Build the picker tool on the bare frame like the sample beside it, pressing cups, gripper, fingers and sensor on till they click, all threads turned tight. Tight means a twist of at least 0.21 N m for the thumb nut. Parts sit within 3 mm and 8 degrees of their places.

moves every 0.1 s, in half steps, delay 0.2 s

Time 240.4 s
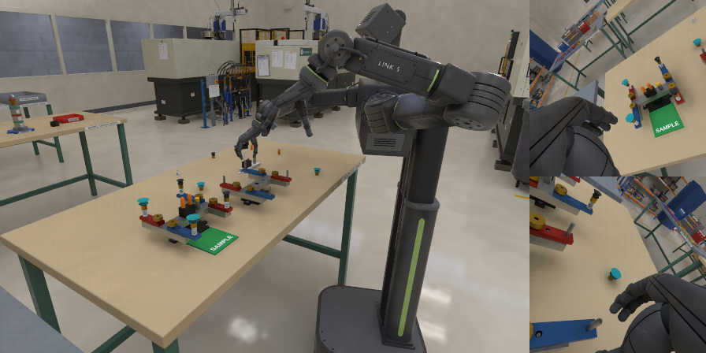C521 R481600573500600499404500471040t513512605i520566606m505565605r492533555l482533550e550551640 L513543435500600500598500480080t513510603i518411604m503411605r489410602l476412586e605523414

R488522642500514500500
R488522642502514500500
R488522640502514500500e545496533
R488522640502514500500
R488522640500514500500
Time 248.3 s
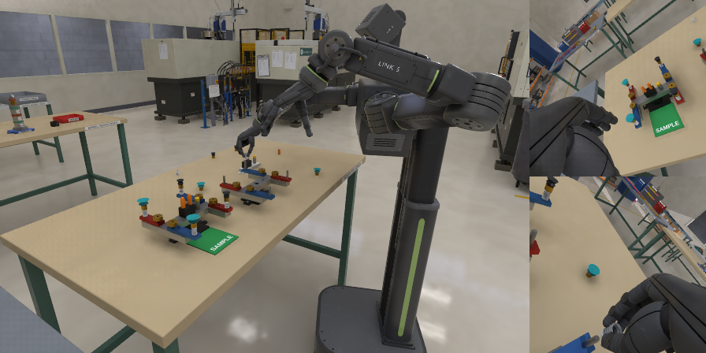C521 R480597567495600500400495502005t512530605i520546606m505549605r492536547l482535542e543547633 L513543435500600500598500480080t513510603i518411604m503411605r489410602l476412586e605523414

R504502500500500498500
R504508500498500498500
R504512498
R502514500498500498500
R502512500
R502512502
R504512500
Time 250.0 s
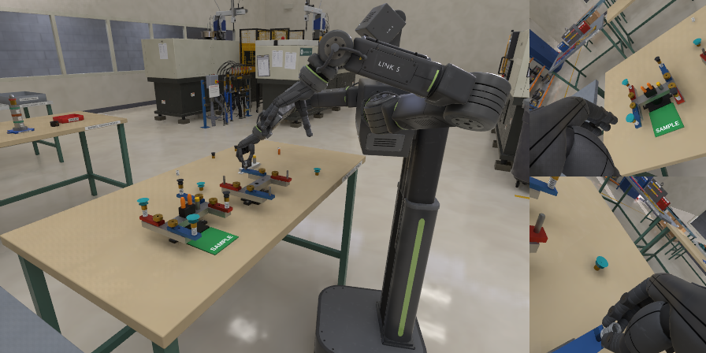C521 R480605566497600499400497503005t512530605i521546606m505549605r492536547l482535542e543552632 L513543435500600500598500480080t513510603i518411604m503411605r489410602l476412586e605523414

R502512502
R502510502
R502506502
hold
hold
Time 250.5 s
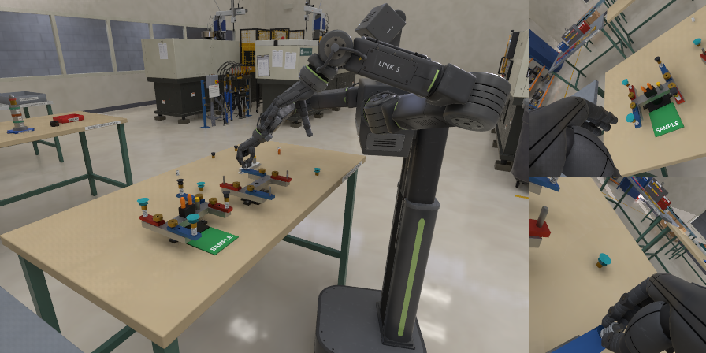C521 R480608566497600499400497502005t512530604i521545606m505549605r492536547l482535542e543553632 L513543435500600500598500480080t513510603i518411604m503411605r489410602l476412586e605523414

Rt500512496
R502496502t500506499i499497499m500497499
Rt500499500i500501500m500501500
R502494502
Rt500499500i500502500m500502500
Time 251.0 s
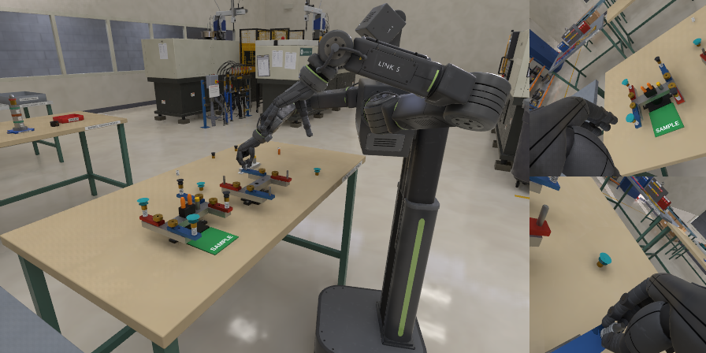C521 R480608566497600499400497502005t512530605i521545606m505549605r492536547l482535542e543553632 L513543435500600500598500480080t513510603i518411604m503411605r489410602l476412586e605523414

R504492502t500498500i500502500m500502500
R506474512t500496500i500504500m500504500
R511456530t501491500i499512500m500509500r500499504l500499503e513468526
R522458567t501487500i501516499m500514500r500499503
R533474603i498517498r500498506l500498505
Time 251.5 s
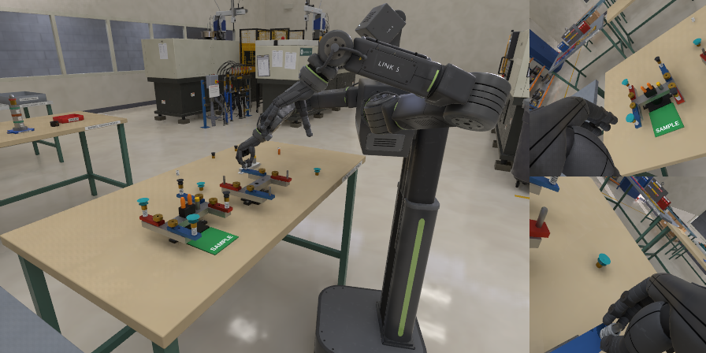C521 R480607566497600499400497502011t512527605i521548606m505552605r492536547l482535542e544553632 L513543435500600500598500480080t513510603i518411604m503411605r489410602l476412586e605523414

R542496629i499509499m501505500r500500503l500499502
R544508637500500498500i499502500r500500503l500500501
R544516639r500500502l501500501e599496583
R544516639e600492573
R544518639e606492567
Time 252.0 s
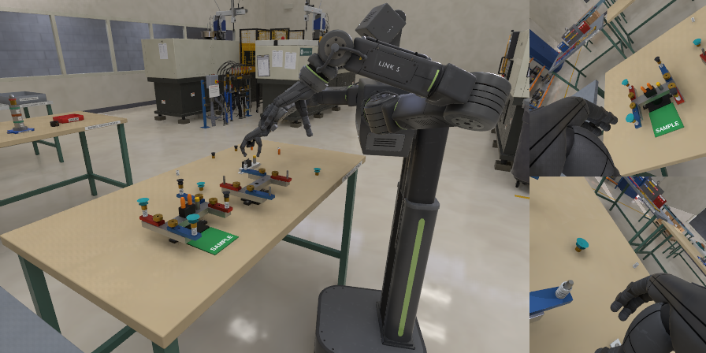C521 R486602586497600499400497502040t513514605i520567605m505566605r492535553l482533547e556549647 L513543435500600500598500480080t513510603i518411604m503411605r489410602l476412586e605523414

R544516639r500500501l500500501e606494557
R544516639l500500502e599492545
R544518639502500498500
R544518639
R544516637
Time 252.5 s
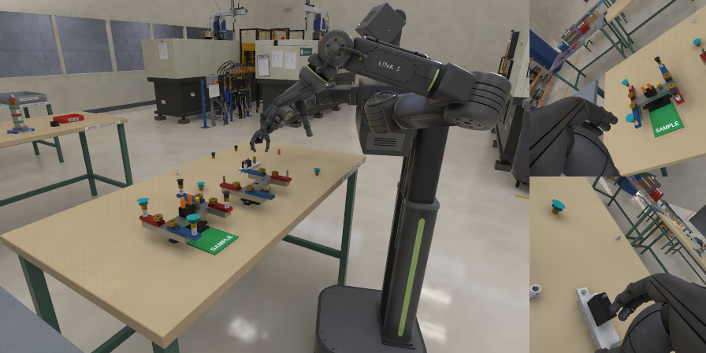C521 R495606615497600499400497502040t513513605i520566605m506566605r492534555l482533549e578548661 L513543435500600500598500480080t513510603i518411604m503411605r489410602l476412586e605523414

R544516637
R544516637
R542518639500502498500
R542516639
R542516639
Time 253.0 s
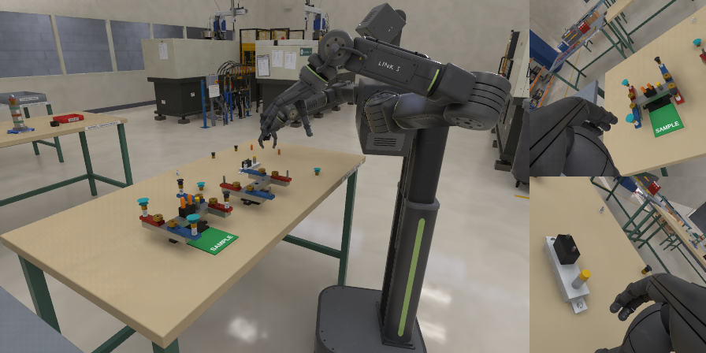C521 R504609644498600499400498502040t513513605i520566605m506566605r492534555l482533550e597546666 L513543435500600500598500480080t513510603i518411604m503411605r489410602l476412586e605523414

R544516637502500500500
R544516637
R544516633
R538514615
R529510589
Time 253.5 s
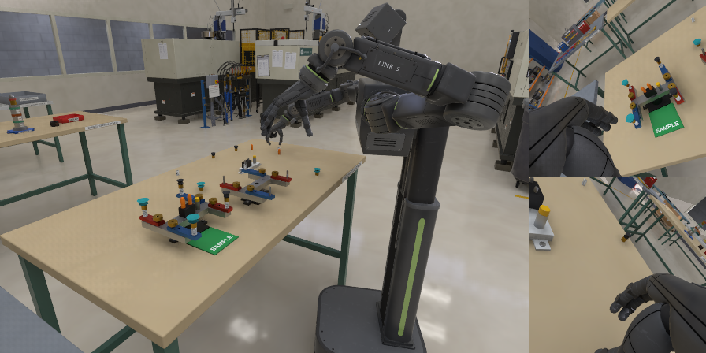C521 R512613670499600499400499503040t513513605i520566605m506566605r492534555l482533550e607546667 L513543435500600500598500480080t513510603i518411604m503411605r489410602l476412586e604523414

R518504555
R509502526502500498500
hold
hold
hold
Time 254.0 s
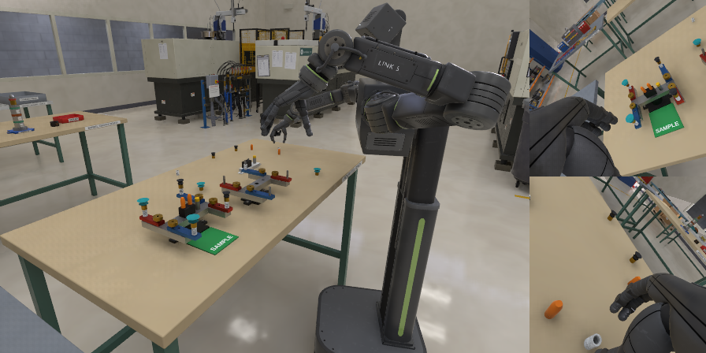C521 R519616690499600499400499503040t513513605i520566605m506566605r492534555l482533550e607547667 L513543435500600500598500480080t513510603i518411604m503411605r489410602l476412586e604523414

hold
hold
hold
R502498496
hold
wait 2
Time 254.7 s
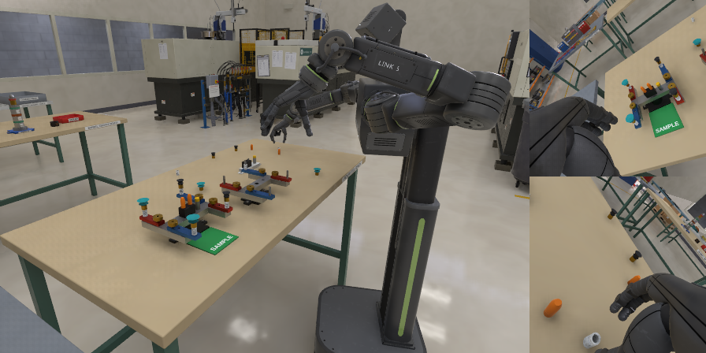C521 R518616690500600500400500503040t513513605i520566605m506566605r492534555l482533550e607547667 L513543435500600500598500480080t513510603i518411604m503411605r489410602l476412586e604523414

R502516502t500503500i500497500m500497500
R502532502t500506500i500495500m500495500
R502544502i500495500m500495500
R502544502t500505500i500495500m500495500
R502538500t500505500i500495500m500495500
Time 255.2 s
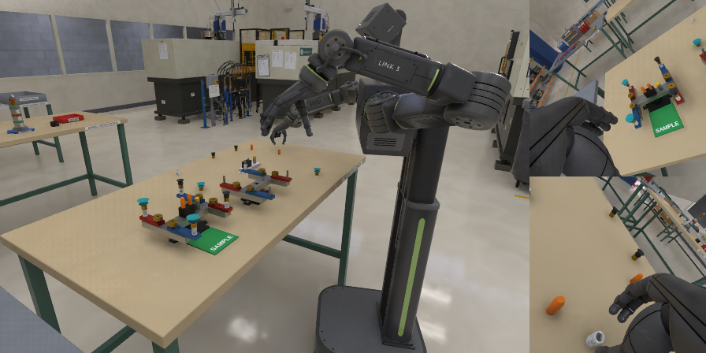C521 R518619690500600500400500503033t513517605i520562605m506562605r492534555l482533550e606547667 L513543435500600500598500480080t513510603i518411604m503411605r489410602l476412586e604523414

R502528500t500505500i500495500m500495500e484502501
R502516498t500506500i500495500m500495500
Rt500505500i500495500m500495500
Rt500506500i500495500m500495500
R502498500t500506500i500495500m500495500
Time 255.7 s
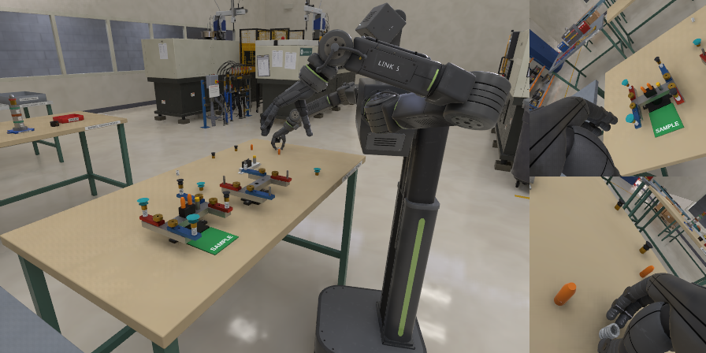C521 R518625690500600500400500503019t513523605i520556605m506555605r492534555l482533550e603549667 L513543435500600500598500480080t513510603i518411604m503411605r489410602l476412586e604523414

Rt500506500i500495500m500495500
Rt500501499i500494500m500499500
Rt500506498i499498499m500498499
Rt501512496i498497498m499496497r500500499l500500499
Rt501515495i498497498m499494497r500500497l500500498
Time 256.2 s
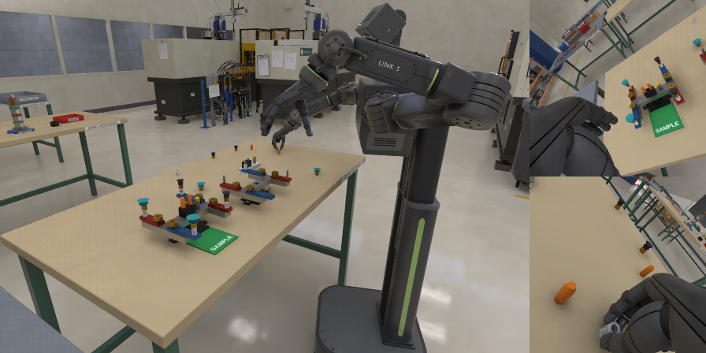C521 R518625690500600500400500503009t513528606i521549606m506550606r492534555l482533550e603548667 L513543435500600500598500480080t513510603i518411604m503411605r489410602l476412586e604523414

Rt501511497m500495498l501500498
R502482498l501500498
R502450496i499495498r500500498l501500498
R503428472r500500498l500500498
R504422432
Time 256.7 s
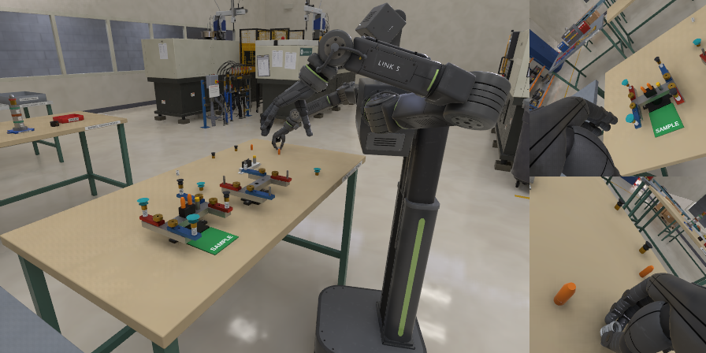C521 R518624690500600500400500503007t513530605i520550605m506550605r492534552l483533547e603548667 L513543435500600500598500480080t513510603i518411604m503411605r489410602l476412586e604523414

R505436396500500502500t500511496m499494497r500500498l500500498
R504454372t501512495i499494498m499493497r500500498
R504470360t501514495r500500498l500501498
R503478356t501513495m500493497r500501498
R503482354
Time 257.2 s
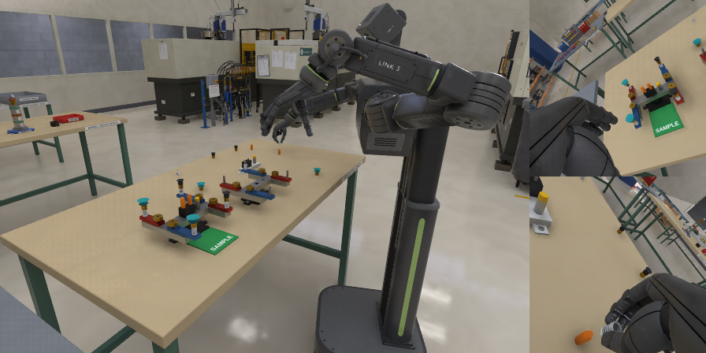C521 R519611674500600501400500503006t513531604i520550605m505550605r492534549l482533545e612545667 L513543435500600500598500480080t513510603i518411604m503411605r489410602l476412586e604523414

R505484354498500502500l500501499
R505484354
R505484354t500512496r499501499
R505484356
R505484356e434506500
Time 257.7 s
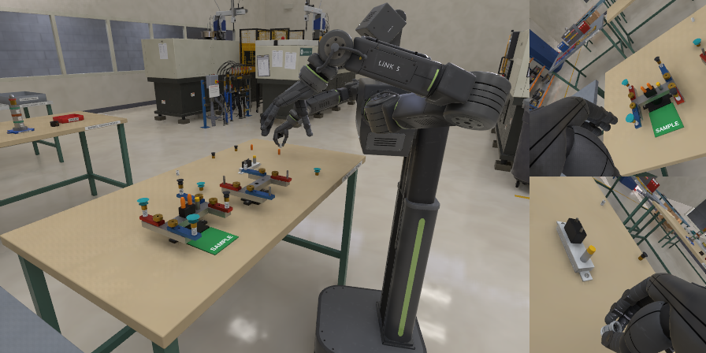C521 R519608643499600501400499503006t513531604i520550605m505550605r492535548l482535543e612544667 L513543435500600500598500480080t513510603i518411604m503411605r489410602l476412586e604523414

R506484358498500502500e422506496
R506484358
R506484358
R505484356
R505484356500498502500e363516456
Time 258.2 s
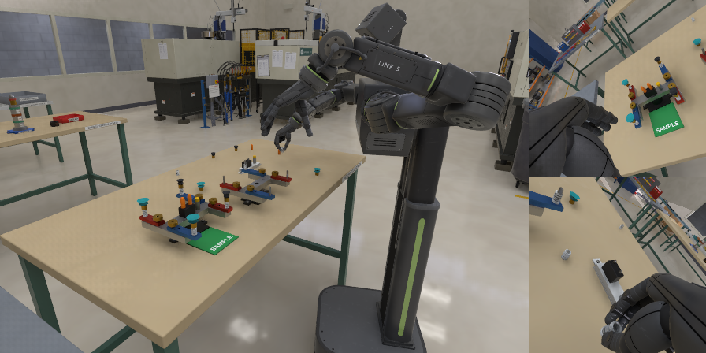C521 R520605616498600500400498503006t513531604i520549605m505550605r491536547l482535543e598546666 L513543435500600500598500480080t513510603i518411604m503411605r489410602l476412586e604523414

R505484356e352504441
R506484358e343478421
R505482356e337438397 Le502500500
R506482358e340398367
R506484360500500502500e357384344
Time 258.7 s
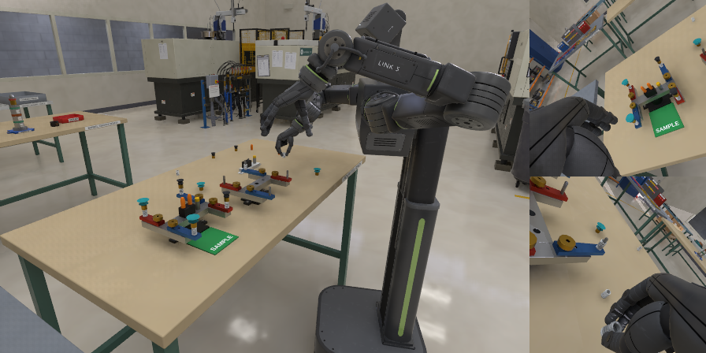C521 R520601583497600500400497502006t513531604i520549605m505550605r491536547l482535543e569548657 L513543435500600500598500480080t513510603i518411604m503411605r489410602l476412586e604523414

R506484360e383388330
R508484360e410400321
R508484370e439414332
R507486394e465432357
R506490428e485454398
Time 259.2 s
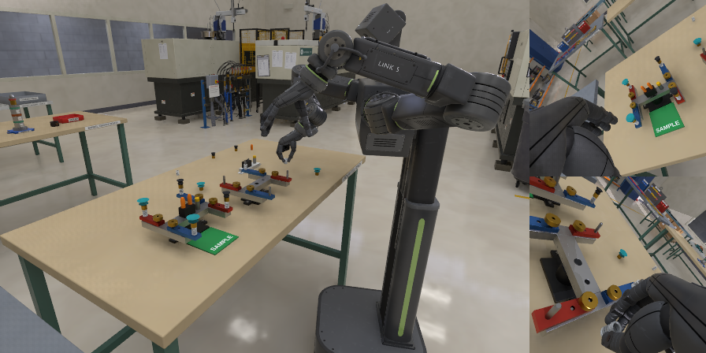C521 R521598553496600501400496503006t513531604i520549605m505550605r491536547l482535543e541527626 L513543435500600500598500480080t513510603i518411604m503411605r489410602l476412586e604523414

R505494462
hold
hold
hold
hold
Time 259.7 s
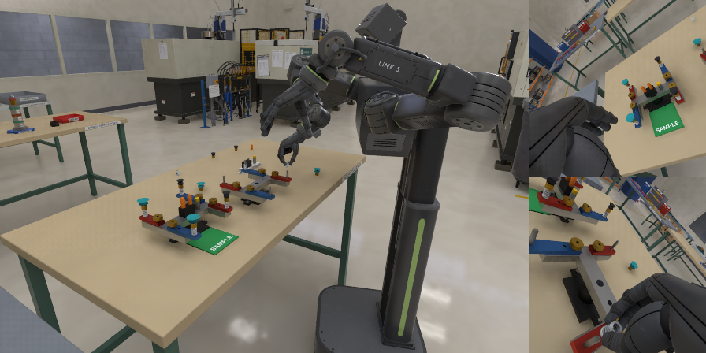C521 R521597541496600500400496503006t513531604i520549605m505550605r491536547l482535543e536517606 L513543435500600500598500480080t513510603i518411604m503411605r489410602l476412586e604523414

hold
hold
hold
R502500504
hold
hold
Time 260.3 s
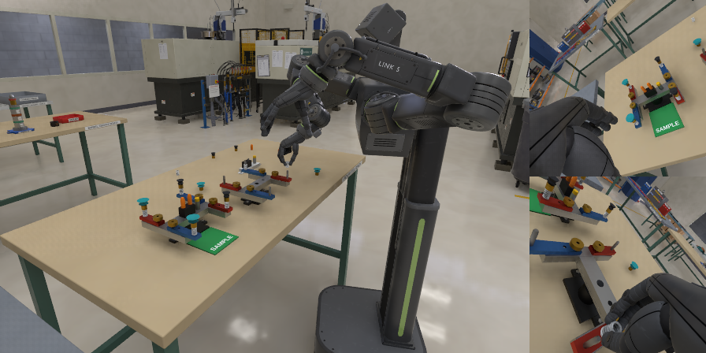C521 R521597540496600500400496502006t513531604i520549605m505550605r491536547l482535543e536517606 L513543435500600500598500480080t513510603i518411604m503411605r489410602l476412586e605523414

hold
R504500502
R504506502502500500500e498496494
R504510502502500498500e500494486
R504512502e499494484
R504512502502500498500e499496484
R504512502t499512496m500492496e498500486
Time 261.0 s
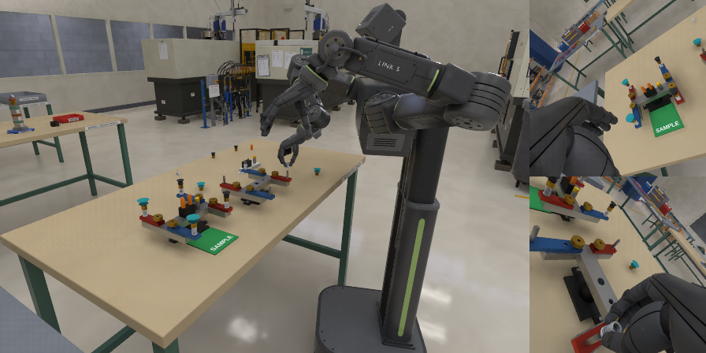C521 R521598541497600501400497502006t513531604i520549605m505550605r491536547l482535543e536517605 L513543435500600500598500480080t513510603i518411604m503411605r489410602l476412586e605523414

R504514502e498502488
R504514502e498502488
R502514502e498502488
R502514502
R502514502
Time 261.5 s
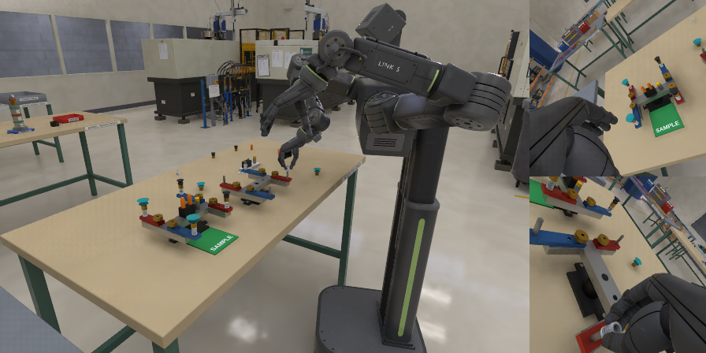C521 R522601541497600502400497502006t512530605i520549605m505550605r491536547l482535543e536517603 L513543435500600500598500480080t513510603i518411604m503411605r489410602l476412586e605523414

R502514502
R502514502
R502514502
R504514502
R504514502
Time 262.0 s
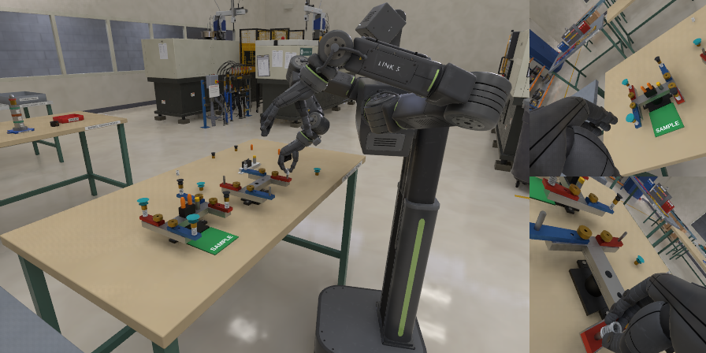C521 R522604541497600502400497502006t512530605i520549605m505550605r491536547l482535543e535518602 L513543435500600500598500480080t513510603i518411604m503411605r489410602l476412586e605523414

R504514502t501513496
R502514502
R502512502
hold
hold
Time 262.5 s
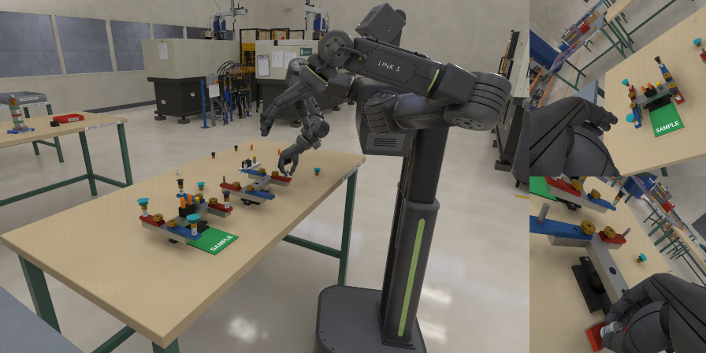C521 R522607541497600502400497502006t512530605i520549605m505550605r491536547l482535543e534521601 L513543435500600500598500480080t513510603i518411604m503411605r489410602l476412586e605523414

hold
Rt501512496i499495499m499493497
R502498502t501505499i500498500m500497499
R502496502t500499500i500500499m501500500
Ri500501500m501501500
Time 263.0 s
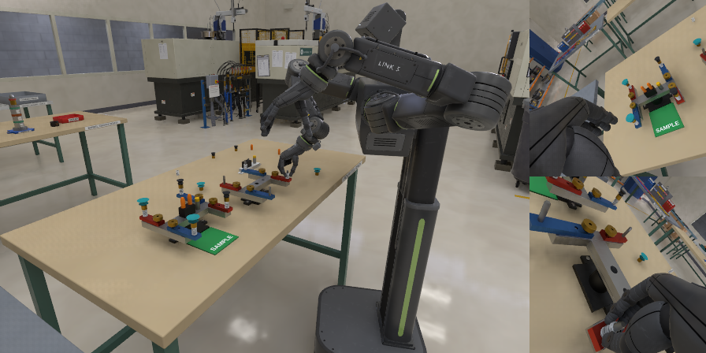C521 R522608541497600502400497502007t512530605i520549605m505550605r491536547l482535543e534522601 L513543435500600500598500480080t513510603i518411604m503411605r489410602l476412586e605523414

R502494502t500499500i500502500m500502500
R502490502t500498500i500502500m500502500
R502468504t500496500i500504500m500504500
R496448510500498500500t500490500i500509500m500509500r500500503l500500502e517458521
R475446539500490500500t500486499i500514500m500514500r500499503l500499503e530450555
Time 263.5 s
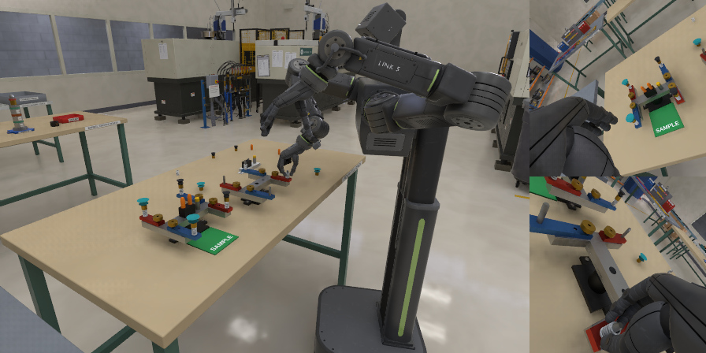C521 R521607541497600502400497502011t512528605i520552605m506552605r491536547l482535543e534521601 L513543435500600500598500480080t513510603i518411604m503411605r489410602l476412586e605523414

R450460570500482498500i500510500m500509500r500498506l501498505
R433488596500476498500r500500503l500499503
R425508606498472498500r500500503l500500502
R421522611498470498500l500500501
R421528609500470498500r500500502l501499502e546548613
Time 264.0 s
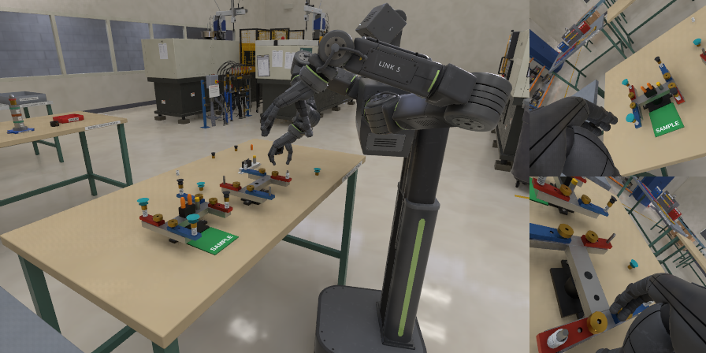C521 R513600552498600501400498492039t512513604i520565605m506565605r491535552l482533548e540514614 L513543435500600500598500480080t513510603i518411604m503411605r489410602l476412586e604523414

R421530609500472500500e547566609
R423532608500472500500r500500501e547580599
R423536608498472500500e544570579
R427540602500472500500r500499501e532562553
R446548578500480500500e515552528
